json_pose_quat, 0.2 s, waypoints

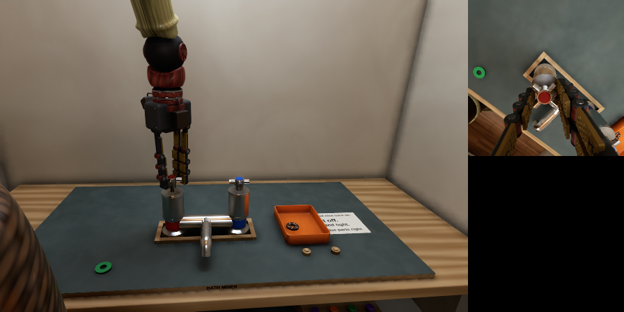R 587 -64 166, 1 0 -100, 85 -52 1, 35. Base. Camera -3 -287 448, 93 12 -34, 14 -99 3
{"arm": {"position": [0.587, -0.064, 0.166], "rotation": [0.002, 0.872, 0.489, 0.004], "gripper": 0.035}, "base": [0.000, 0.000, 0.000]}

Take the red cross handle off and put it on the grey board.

{"arm": {"position": [0.588, -0.064, 0.183], "rotation": [0.002, 0.872, 0.489, 0.003], "gripper": 0.026}}
